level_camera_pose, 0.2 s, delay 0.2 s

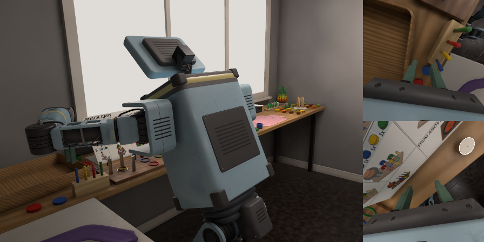R 74 509 1678, 0 100 -1, 98 0 17, 56. L -526 430 1174, 1 100 1, 77 0 -64, 33. Base. Camera 584, -1 22 97, 100 4 0
R519627670500600499598500517056 L369607544501600501577500436033 B500500500

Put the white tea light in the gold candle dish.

R539628685500600500600500508056 L369608544
